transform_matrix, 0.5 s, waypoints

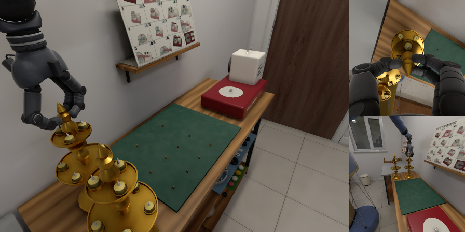R 876 21 1106, 0 0 -100, 32 -95 0, 17, tips 0 -21 157, 15 19 159, -15 20 160. Base. Camera 421 186 1373, 47 -67 -57, -84 -55 -5
matrix: 0.948 0.319 0.001 0.876 0.319 -0.948 0.001 0.021 0.001 -0.001 -1.000 1.106; gripper: 0.017; thumb: 0.000 -0.021 0.157; index: 0.015 0.019 0.159; middle: -0.015 0.020 0.160
base: 0.000 0.000 0.000

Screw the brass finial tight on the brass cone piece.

matrix: 0.831 -0.556 0.001 0.878 -0.556 -0.831 -0.001 0.022 0.001 0.001 -1.000 1.107; gripper: 0.002; thumb: 0.000 -0.009 0.151; index: 0.015 0.008 0.155; middle: -0.015 0.008 0.154
